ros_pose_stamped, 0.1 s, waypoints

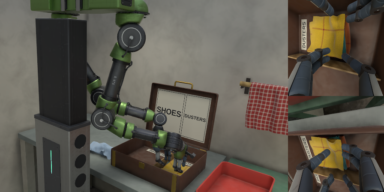R 342 -388 868, 30 1 -95, -95 -1 -30, 29, tips 0 -23 145, 12 22 147, -12 22 147. L 342 -285 868, 30 -23 -93, -95 0 -30, 28, tips 0 23 146, 12 -23 147, -12 -22 146. Base. Camera -779 -905 1532, 80 56 -23, 58 -81 5
right_pose: {position: {x: 0.3418, y: -0.3882, z: 0.8676}, orientation: {x: -0.703, y: 0.695, z: -0.103, w: 0.112}}
right_gripper: {position: 0.0285}
right_thumb: {thumb_x: 0.0000, thumb_y: -0.0234, thumb_z: 0.1453}
right_index: {index_x: 0.0115, index_y: 0.0223, index_z: 0.1467}
right_middle: {middle_x: -0.0115, middle_y: 0.0221, middle_z: 0.1467}
left_pose: {position: {x: 0.3425, y: -0.2851, z: 0.8683}, orientation: {x: -0.682, y: 0.706, z: -0.191, w: 0.025}}
left_gripper: {position: 0.0284}
left_thumb: {thumb_x: 0.0000, thumb_y: 0.0230, thumb_z: 0.1455}
left_index: {index_x: 0.0115, index_y: -0.0225, index_z: 0.1466}
left_middle: {middle_x: -0.0115, middle_y: -0.0225, middle_z: 0.1462}
base: {forward: 0.0000, left: 0.0000, turn_left: 0.000}

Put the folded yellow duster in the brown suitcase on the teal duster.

right_pose: {position: {x: 0.3419, y: -0.3883, z: 0.8969}, orientation: {x: -0.702, y: 0.695, z: -0.103, w: 0.112}}
right_gripper: {position: 0.0286}
right_index: {index_x: 0.0115, index_y: 0.0228, index_z: 0.1466}
right_middle: {middle_x: -0.0115, middle_y: 0.0231, middle_z: 0.1467}
left_pose: {position: {x: 0.3427, y: -0.2848, z: 0.8971}, orientation: {x: -0.682, y: 0.706, z: -0.191, w: 0.025}}
left_gripper: {position: 0.0294}
left_thumb: {thumb_x: 0.0000, thumb_y: 0.0237, thumb_z: 0.1457}
left_index: {index_x: 0.0115, index_y: -0.0224, index_z: 0.1466}
left_middle: {middle_x: -0.0115, middle_y: -0.0226, middle_z: 0.1461}
base: {forward: 0.0000, left: 0.0003, turn_left: 0.000}
